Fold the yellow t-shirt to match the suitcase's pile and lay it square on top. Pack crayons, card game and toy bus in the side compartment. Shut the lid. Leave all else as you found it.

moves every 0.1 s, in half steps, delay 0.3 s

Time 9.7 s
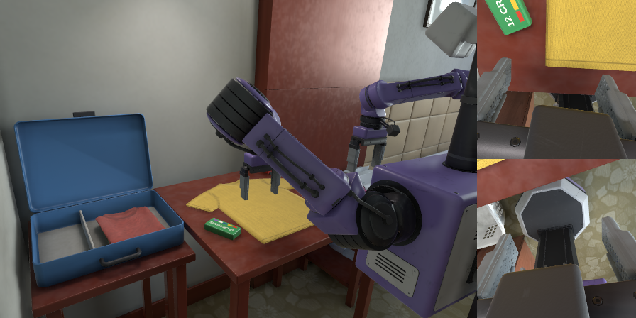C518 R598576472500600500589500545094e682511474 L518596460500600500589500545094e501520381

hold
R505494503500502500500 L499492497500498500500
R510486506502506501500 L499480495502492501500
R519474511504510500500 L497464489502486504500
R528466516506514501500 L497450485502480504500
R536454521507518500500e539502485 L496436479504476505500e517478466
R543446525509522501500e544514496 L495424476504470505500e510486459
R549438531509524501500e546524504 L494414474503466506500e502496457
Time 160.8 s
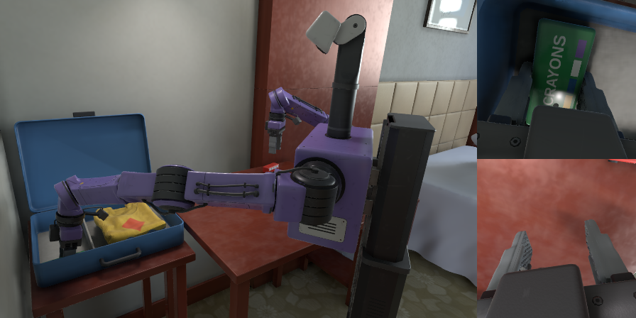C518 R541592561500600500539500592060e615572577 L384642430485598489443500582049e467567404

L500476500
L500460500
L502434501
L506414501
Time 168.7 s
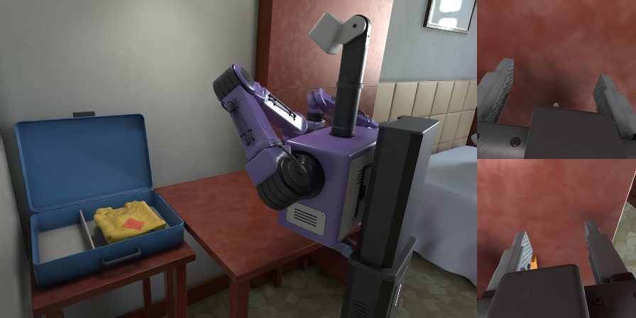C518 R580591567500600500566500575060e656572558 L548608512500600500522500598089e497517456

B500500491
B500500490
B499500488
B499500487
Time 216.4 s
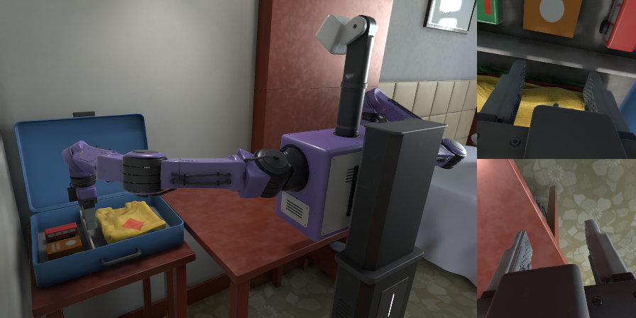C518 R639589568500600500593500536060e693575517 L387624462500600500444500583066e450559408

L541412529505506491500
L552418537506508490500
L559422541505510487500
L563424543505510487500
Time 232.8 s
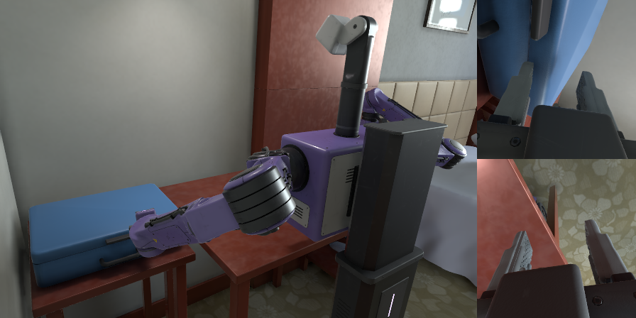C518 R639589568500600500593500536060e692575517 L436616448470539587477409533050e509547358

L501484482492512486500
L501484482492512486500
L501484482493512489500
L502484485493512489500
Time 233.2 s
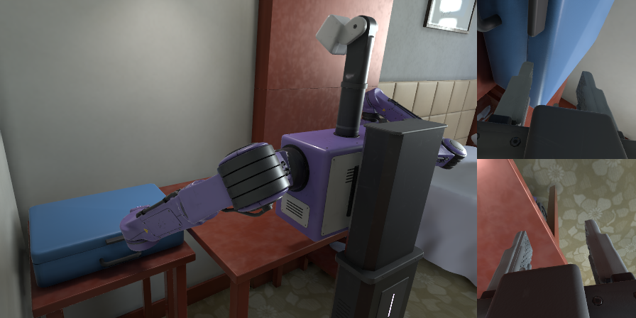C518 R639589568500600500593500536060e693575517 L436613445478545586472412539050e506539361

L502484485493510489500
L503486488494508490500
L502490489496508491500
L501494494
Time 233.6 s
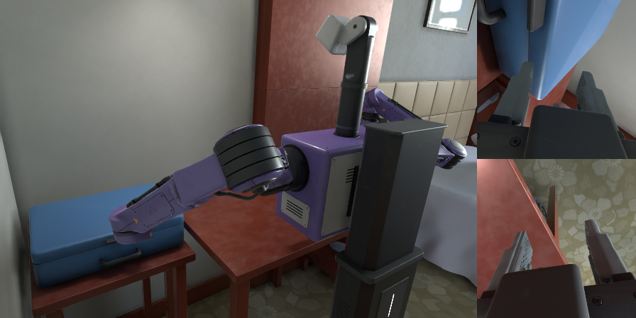C518 R639589568500600500593500536060e693575517 L436611442487550585469416545050e504534364

hold
hold
hold
L499488502495500497540
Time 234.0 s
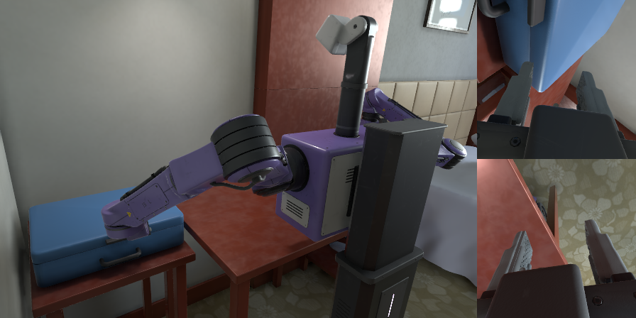C518 R639589568500600500593500536060e693575517 L437609441492552585468418547050e503532366

L495476504491500495500e511508493
L493462508487502490500e531566462
L492454507485502489500e540624440
L488448505482498487500e523602456
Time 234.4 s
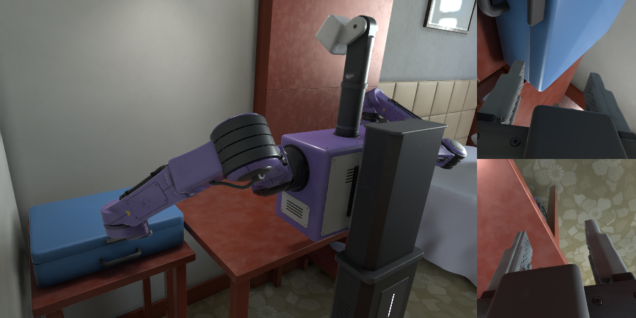C518 R639589567500600500593500536060e693575517 L437608441493554584467419549090e503531366

L483440502478498487500e499538486
L483434506475498483500
L485428510475500483500
L489426512476500481500
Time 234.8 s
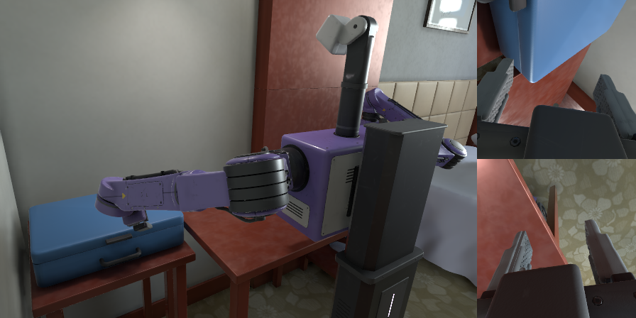C518 R639589567500600500593500536060e693574517 L435600442497561579462426556090e507545359

L487424511476500481500e463458527
L487426511476502481500e457478522
L488438509479502485500e459494515
L492452507484500488500e468498511
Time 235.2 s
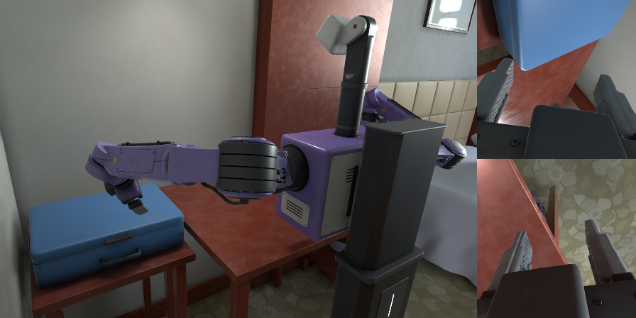C518 R639589568500600500593500536060e693575517 L433588443503572569455439565090e503536363

L494472503
L499486502
L500496500498500499500
L500498500
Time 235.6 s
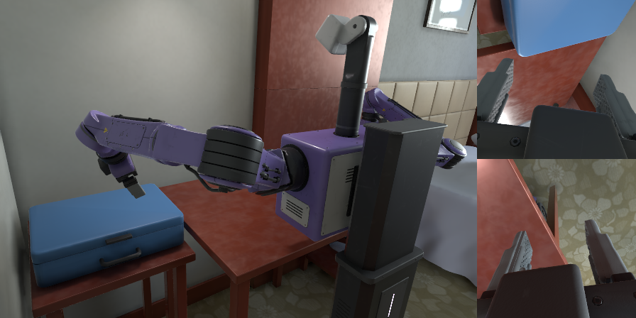C518 R639589568500600500593500536060e693575517 L431580445509578562451449571090e497535366

hold
hold
hold
hold
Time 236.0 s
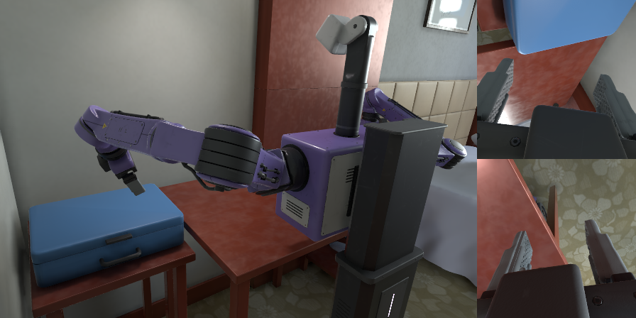C518 R639589568500600500593500536060e693575517 L431579445510579561451450572090e497535366

hold
hold
hold
hold
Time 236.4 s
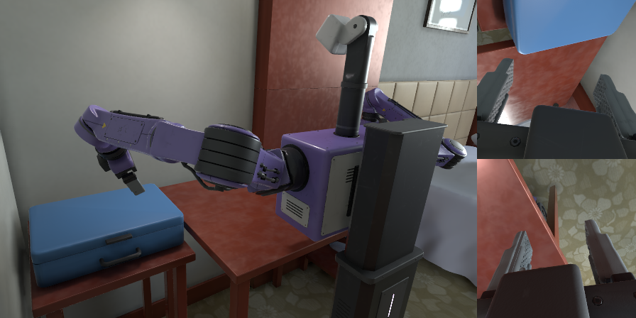C518 R639589568500600500593500536060e693575517 L431579445510579561451450572090e496535366

hold
hold
hold
hold
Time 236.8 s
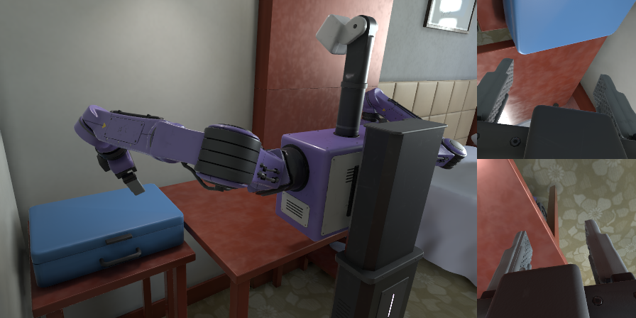C518 R639589568500600500593500536060e693575517 L431579445510579561451450572090e497535366

done
